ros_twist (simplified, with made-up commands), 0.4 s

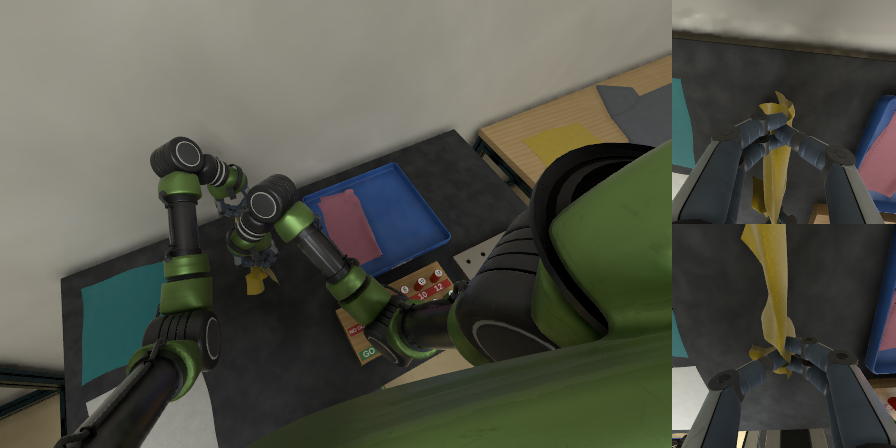R 442 6 127, 0 1 -100, 2 -100 -1, 0, tips 0 -4 141, 12 6 144, -12 7 144. L 608 9 128, 0 4 -100, 1 -100 -4, 0, tips 0 -1 139, 12 -5 144, -12 -3 143. Base. Camera 95 -29 821, 45 -22 -86, -43 -90 0

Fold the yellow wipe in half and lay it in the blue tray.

right_twist: {linear: {x: 0.000, y: -0.083, z: 0.034}, angular: {x: 0.09, y: 0.00, z: -0.04}}
right_gripper: {position: 0.000}
right_thumb: {thumb_x: 0.000, thumb_y: 0.000, thumb_z: 0.000}
right_index: {index_x: 0.000, index_y: 0.000, index_z: 0.000}
right_middle: {middle_x: 0.000, middle_y: 0.000, middle_z: 0.000}
left_twist: {linear: {x: -0.001, y: -0.086, z: 0.032}, angular: {x: 0.03, y: 0.01, z: 0.00}}
left_gripper: {position: 0.000}
left_thumb: {thumb_x: 0.000, thumb_y: 0.000, thumb_z: 0.000}
left_index: {index_x: 0.000, index_y: 0.000, index_z: 0.000}
left_middle: {middle_x: 0.000, middle_y: 0.000, middle_z: 0.000}
cmd_vel: {linear: {x: 0.000, y: 0.000}, angular: {z: 0.000}}
